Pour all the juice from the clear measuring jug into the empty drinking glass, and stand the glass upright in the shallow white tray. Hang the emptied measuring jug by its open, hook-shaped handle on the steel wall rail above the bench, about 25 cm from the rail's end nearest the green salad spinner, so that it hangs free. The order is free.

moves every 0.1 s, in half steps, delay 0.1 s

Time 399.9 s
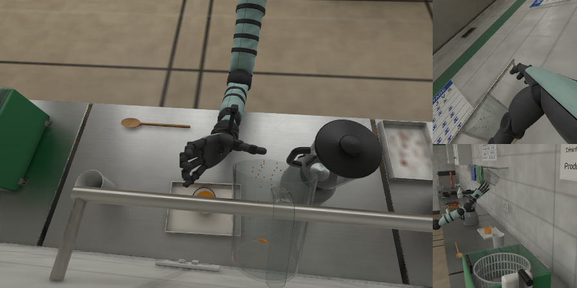C566 R501606289552440438415456471096t515462607i529632604m505633605r481633601l455625581e512686399

done
